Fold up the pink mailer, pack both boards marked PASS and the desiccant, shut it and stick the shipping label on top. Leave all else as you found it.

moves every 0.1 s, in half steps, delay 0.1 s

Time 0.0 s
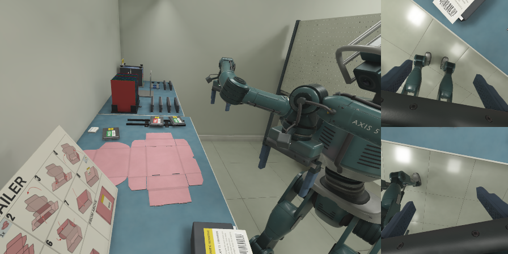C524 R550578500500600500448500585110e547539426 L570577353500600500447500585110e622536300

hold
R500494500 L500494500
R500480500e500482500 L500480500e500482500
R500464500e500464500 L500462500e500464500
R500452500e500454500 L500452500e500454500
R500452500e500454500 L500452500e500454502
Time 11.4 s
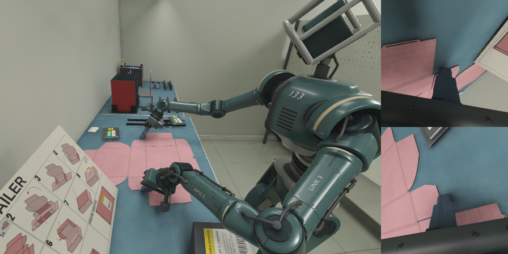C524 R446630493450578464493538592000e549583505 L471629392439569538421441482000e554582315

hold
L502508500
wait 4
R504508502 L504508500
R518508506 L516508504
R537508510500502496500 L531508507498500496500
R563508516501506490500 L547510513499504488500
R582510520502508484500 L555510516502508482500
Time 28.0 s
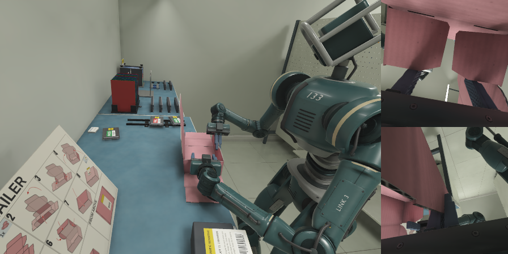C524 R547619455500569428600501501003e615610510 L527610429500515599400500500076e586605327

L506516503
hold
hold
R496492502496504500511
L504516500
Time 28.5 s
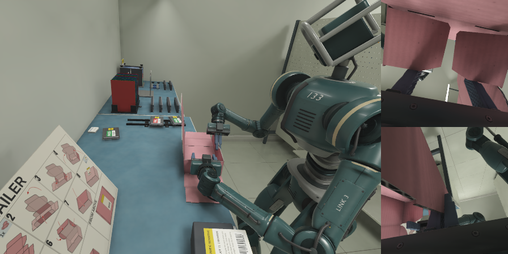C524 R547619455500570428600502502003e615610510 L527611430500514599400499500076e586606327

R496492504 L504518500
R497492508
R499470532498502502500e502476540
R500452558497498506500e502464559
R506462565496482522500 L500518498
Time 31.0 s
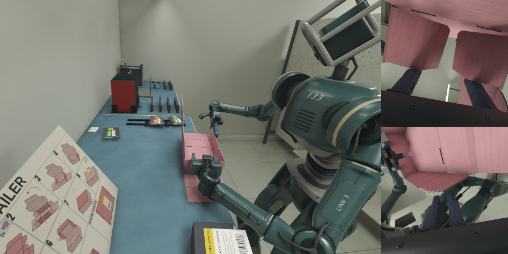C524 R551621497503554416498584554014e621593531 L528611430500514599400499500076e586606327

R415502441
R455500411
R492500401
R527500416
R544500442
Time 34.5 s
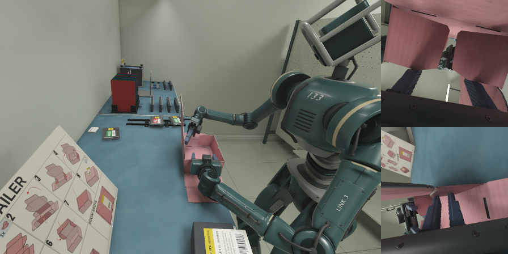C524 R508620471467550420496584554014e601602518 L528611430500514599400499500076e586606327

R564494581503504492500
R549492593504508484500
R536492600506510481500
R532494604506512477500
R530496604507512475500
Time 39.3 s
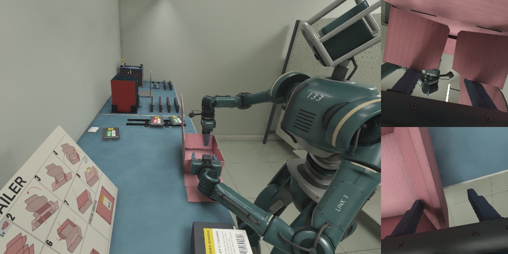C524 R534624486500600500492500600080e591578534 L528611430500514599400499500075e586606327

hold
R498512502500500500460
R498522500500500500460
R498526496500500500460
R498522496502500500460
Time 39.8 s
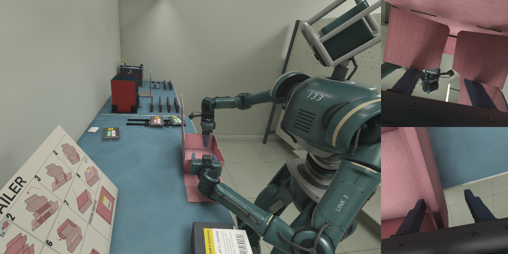C524 R534627486500600499492501600065e592578534 L528611430500514599400499500075e586606328

R500514498502500500460
R500508500500500500460
R500504504502500500460
R499504508502500498466
L500520498
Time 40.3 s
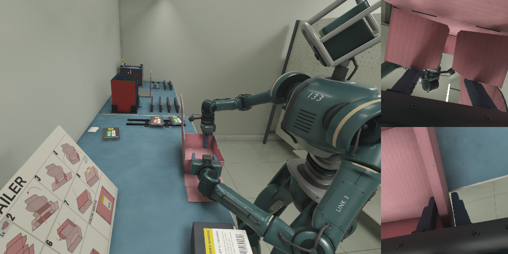C524 R534629484500600499492501600021e591580533 L528611430500514599400499500076e586606327

R499506506
R498506500502500500500
hold
hold
R500504498498500500513
hold
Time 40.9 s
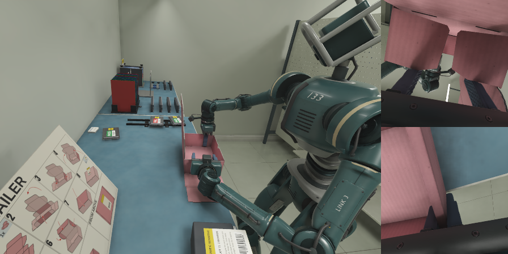C524 R534629486500600501492499600009e591580532 L528611430500514599400499500076e586606328

R498502498
R494496499498498504500
R476490498496500518500
R454488497496500536500
R430490495495500548500
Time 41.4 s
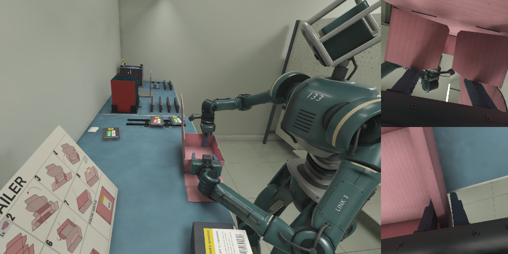C524 R533629485498600500492500600022e592580533 L528611430500514599400499500076e586606328

R416498492495500552500
R420506492495502546500
R434510493496502536500
R460508498498500520500
R484504498
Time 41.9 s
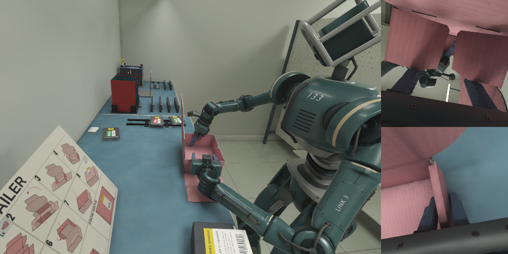C524 R514628484456590497492500600022e595582533 L528611430500514599400499500076e586606327

R496502500500500502500
hold
hold
R500502500500500500488
hold
hold
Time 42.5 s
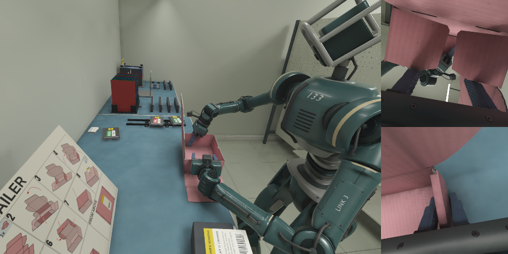C524 R512628483453588496492500600021e595582533 L528611430500514599400499500076e586606327

R500506498
R500512498
R500518498
R500522498
R500526498
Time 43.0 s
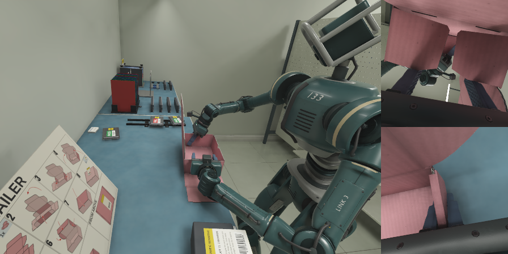C524 R512628484453588497492500600011e596582533 L528611430500514599400499500076e586606328

R500532498
R500536498
R500538498
R500540498
R498540498
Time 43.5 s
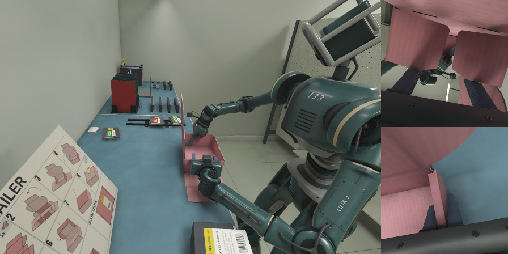C524 R512629484453588497492500600011e595583533 L528611430500514599400499500076e586606328

R498540498
hold
L500520500
hold
R498538498500500502495
R498530498500500502495
R498520500500500502495
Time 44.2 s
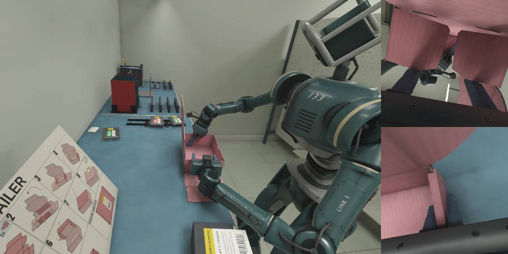C524 R512629484454589497492500600010e595583533 L528611430500514599400500500076e586606328

R500510500
R500502500
R500500498
hold
R498500498
L500518496
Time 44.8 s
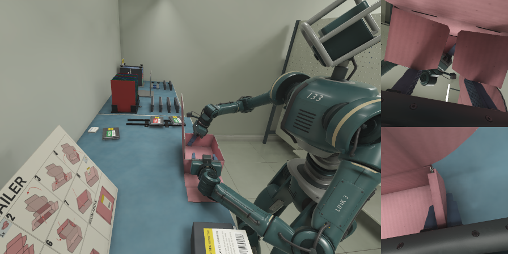C524 R512629484455589498492499600009e595583533 L528611430500514599400500500075e586606327

R498500498496500504510
R498506498
R498514502
R500522502 L500520498
R500526502
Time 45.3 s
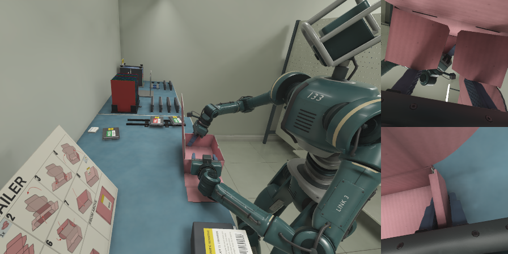C524 R512629483454588496492500600019e596583533 L528611430500514599400499500076e586606327

R500532502500500500492
R500536502
R500540504
R500544500
R500546500
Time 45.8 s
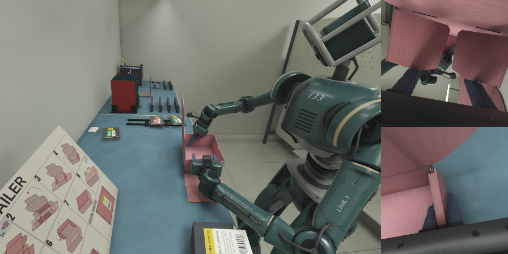C524 R512629484454589497493500600011e596583533 L528611430500514599400499500075e586606328

L498520500
R498548500
L498522500
hold
hold
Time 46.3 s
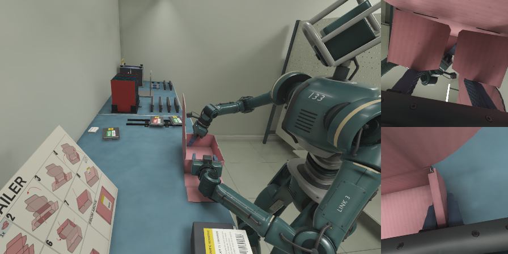C524 R512629484455589497493500600011e595583532 L528611430500514599400499500075e586606328

R498522500500500504489 L497522512496500498505
R498500500 L496518520
R496496498497498506500 L497504510
R494494499 L501488490
R492492503 L506478462
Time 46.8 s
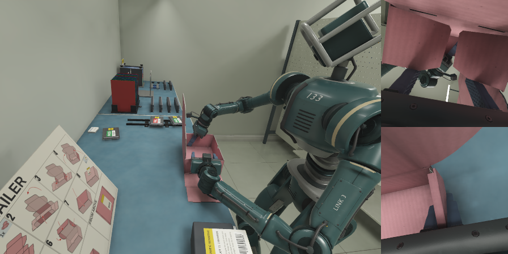C524 R512629484456590498493499600009e595583532 L528611432500515599400500500080e585607328

R489494511496500504500 L508478441498498500500
R477496524494504501500 L503486430492496499500
R464496537492506499500 L493492429484492498500
R453498548492506499500 L470498437478486498500
R451500549492506499500 L455504447474484495500
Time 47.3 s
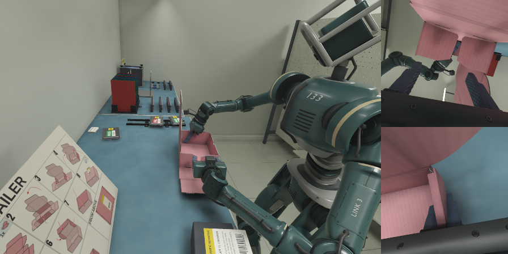C524 R507628489453588495494503600009e595581533 L528607418497521598400500497080e588601316

R451502549492506501500 L455514449474484495500
R451502549492506501500 L465528444474484497500
R457502544494506501500 L480540444474484497500
R467500533496504500500 L493548447474486495500
R482500518498502500500 L500558462478488496500
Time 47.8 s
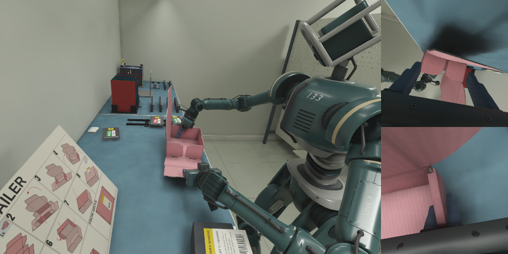C524 R494628503453588491500510600009e591581532 L519613402483546587402501480080e587592307

L502568480482490498500
L501566508
L501556532
L501532554498502500500e480518534
R500502500 L502504564496506502500e466508535
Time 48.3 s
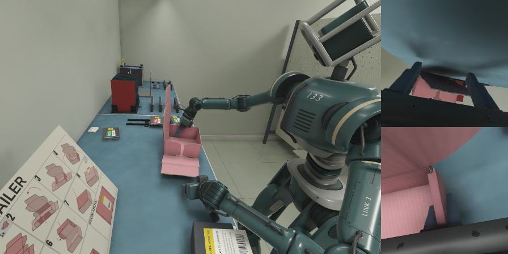C524 R493628504453588491500510599009e590581531 L519628402479555581403500475080e588594308

R500504500504500500500 L500460558487522511500
R500504498508500501500 L501426546478540518500
R501504494510500499500 L500416540474552521500
R501506490508498501500 L500428544472556521500
R499504488504496500500 L497440554470558521500
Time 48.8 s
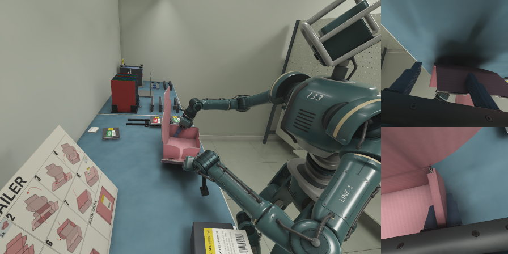C524 R493628505454589499502503600009e589581531 L519616414491564576401487499080e573589316

R499504492 L494448562470558521500
R501504494500498502500 L491460567470558521500
L489472567472556521500
L486482557472556523500
L484488541472556523500
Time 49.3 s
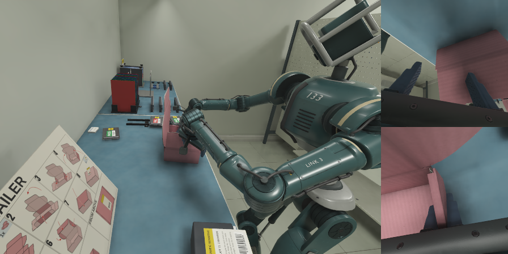C524 R493628504454589500500500600009e588581530 L517604431512585552422476557080e553575339

L483498532470556523500
L481506530472556523500
L481514530472556523500
L481520528472554523500
L483528526474552521500
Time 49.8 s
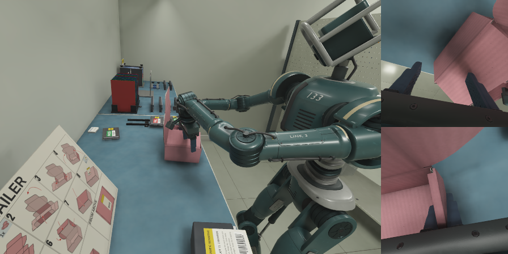C524 R493628504454589499499501600009e588581530 L512605439511597520466485593080e546561363

L483534526476548520500
L488544523482538516500
L490552515487526511500
L496558502493512505500e508514519
L499558494
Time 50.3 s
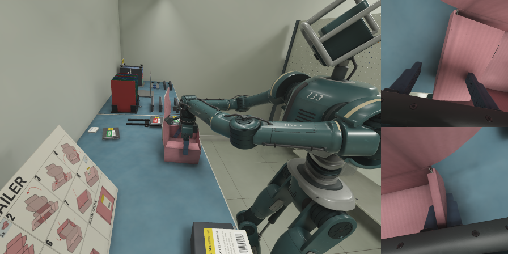C524 R493629504455589501500499600009e588581530 L508615444501600500500500600080e549558381

L500554482500500500500
L501550474
L500534480
hold
hold
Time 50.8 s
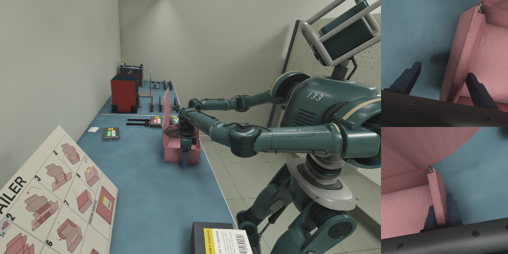C524 R493629504455589501500499600009e588581530 L508625441500600500501500600080e549564378

hold
L474504499500500524460
L448508501499500548460
L436508502498500558460
R498504498498500504500 L440506502500500556460
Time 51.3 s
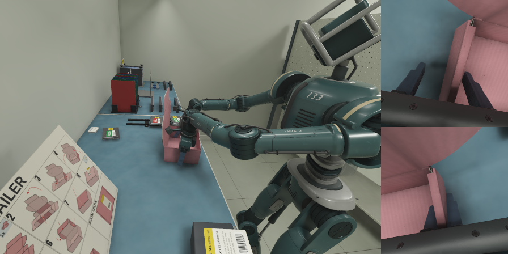C524 R493629504455589501500499600009e588581530 L502626441478598500501500600063e549564375

L454504499500498542460
L468506495499498526460e496494498
L479506490497498512460e498494502
L483506484495496506500
L485508484
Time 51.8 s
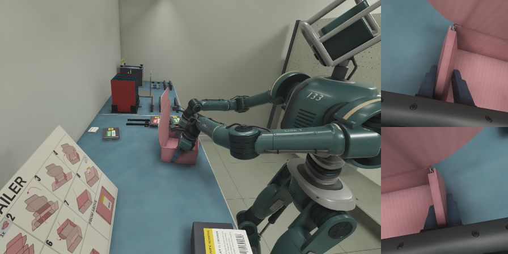C524 R492629503455589503504499600009e587582529 L495626444454589503502498600027e548564374

hold
L492508497
hold
hold
L492510497498494500510
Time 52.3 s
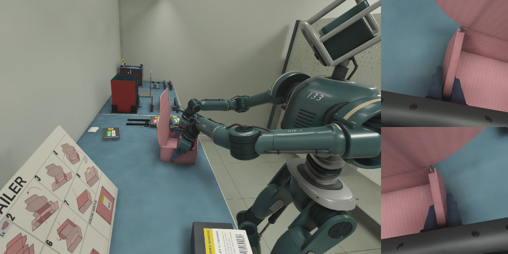C524 R492629504456590504505498600009e587582529 L494626442453588502503499600009e548564374

L492516497
L498518502
R500502500 L500518500
L500522500
L500524500500500500491
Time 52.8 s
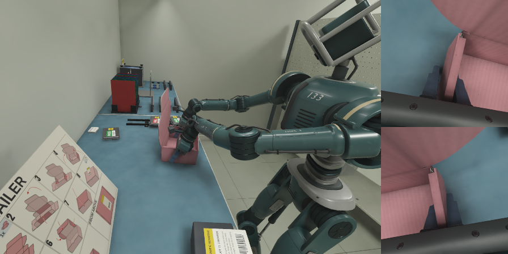C524 R492629504455589503503498600009e587581529 L493628442453588501501500600019e549564375

L502526500
L502526498498498502500
L500526498
hold
hold
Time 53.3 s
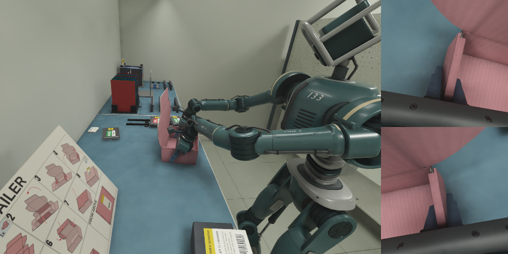C524 R493629504456590503504498600009e587581529 L493629442455589501501499600011e549565375

R498498498497492508540 L500512496498498504529
R498496498497492508540 L502496496
R504482500497494508540 L504478498
R514462501497496506540 L510460501
R530432501498498504540 L526430501500498504500
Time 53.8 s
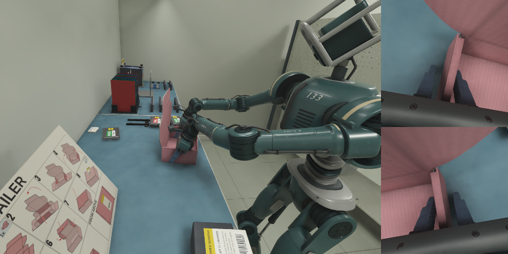C524 R493628504455589501502499600030e588581530 L493627442455589500501500600030e549564374

R542414502500496500540 L542412498e485458470
R540416504508486499540 L554412487506502497500e483456450
R531430507517472496540 L561424472513504491500
R518450516527460493540 L567440452520506486500
R507466527533450489535 L570454441523510486500
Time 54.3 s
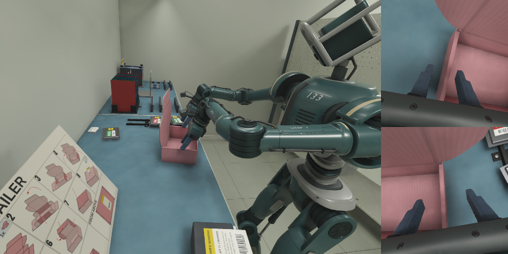C524 R502608505454589501491494599075e593572537 L504607439455589505502495600040e545555363

R498480540535448487500 L566464442523510488500
R493488552536448485500 L557472451521510492500
R490496561536448485500 L535484473515506495500
R487498569536446484500 L513494491
R482502577534446483500
